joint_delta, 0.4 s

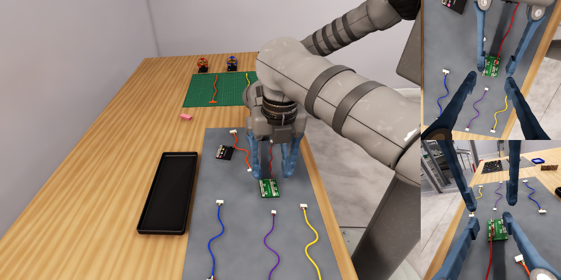R joints 38 41 -58 103 -86 44 -69, 500 6 45, 14 92 -36, 99 -15 0, 50. L joints 82 22 -84 96 -133 112 -62, 513 34 85, -1 -4 -100, -99 15 0, 60. Camera 684 427 501, -7 -79 -61, -98 15 -8

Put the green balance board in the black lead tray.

R499534518522521516490500
